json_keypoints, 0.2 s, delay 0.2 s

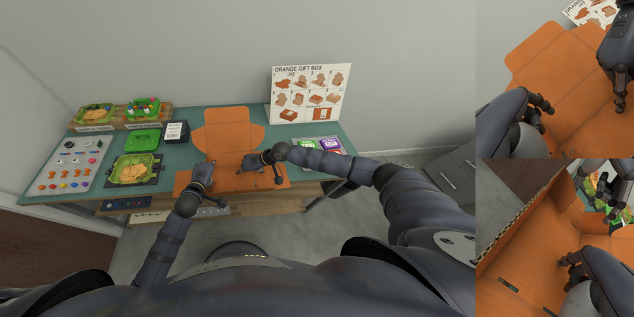R 478 -100 13, 22 -2 -98, 6 100 -1, 71, tips 16 -11 122, 15 105 124, 6 44 74, -10 40 66, -21 39 60. L 460 64 73, 46 -13 -88, -85 24 -48, 48, tips 14 -4 124, 15 -91 125, 6 -44 74, -10 -40 66, -22 -39 60. Base. Head -6 56. Camera 119 -7 670, 56 -6 -83, -10 -99 0
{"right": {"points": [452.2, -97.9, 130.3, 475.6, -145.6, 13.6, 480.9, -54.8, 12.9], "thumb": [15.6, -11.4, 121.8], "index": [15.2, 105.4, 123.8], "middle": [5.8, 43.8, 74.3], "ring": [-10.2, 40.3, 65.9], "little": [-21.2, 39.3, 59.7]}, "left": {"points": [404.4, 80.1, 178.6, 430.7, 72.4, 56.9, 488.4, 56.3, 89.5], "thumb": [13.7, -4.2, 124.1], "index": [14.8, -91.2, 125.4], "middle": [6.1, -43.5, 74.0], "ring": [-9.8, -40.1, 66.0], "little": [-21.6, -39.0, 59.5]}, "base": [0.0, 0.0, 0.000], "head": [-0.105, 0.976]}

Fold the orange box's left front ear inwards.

{"right": {"points": [451.3, -99.9, 118.4, 473.6, -143.2, 2.2, 477.9, -66.9, -0.2], "thumb": [18.2, -8.7, 123.2], "index": [18.7, 91.5, 127.7], "middle": [5.8, 43.7, 74.2], "ring": [-10.3, 40.4, 66.6], "little": [-20.8, 39.4, 59.4]}, "left": {"points": [402.7, 47.5, 175.3, 407.1, 46.2, 50.7, 469.2, 28.8, 71.5], "thumb": [16.6, -4.4, 125.1], "index": [14.9, -91.3, 125.4], "middle": [6.1, -43.4, 74.1], "ring": [-9.9, -40.3, 65.9], "little": [-21.4, -39.0, 59.6]}}
